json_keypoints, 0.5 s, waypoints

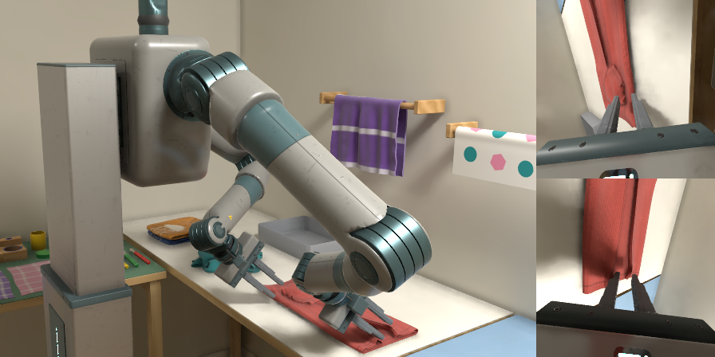R 446 -310 37, 76 0 -64, 64 0 76, 27. L 365 1 44, 74 0 -68, -68 0 -74, 27. Base. Camera -459 -1207 631, 54 82 -20, 83 -55 1
{"right": {"points": [354.7, -309.5, 114.5, 431.2, -309.8, 19.1, 461.6, -309.7, 55.1]}, "left": {"points": [276.7, 1.3, 125.2, 349.2, 1.4, 26.7, 381.0, 1.2, 61.4]}, "base": [0.0, 0.0, 0.000]}

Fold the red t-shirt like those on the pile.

{"right": {"points": [381.4, -310.5, 160.2, 433.2, -311.9, 49.1, 472.8, -304.2, 78.7]}, "left": {"points": [283.7, -7.5, 159.9, 340.5, -9.0, 51.3, 378.8, -1.5, 82.8]}}
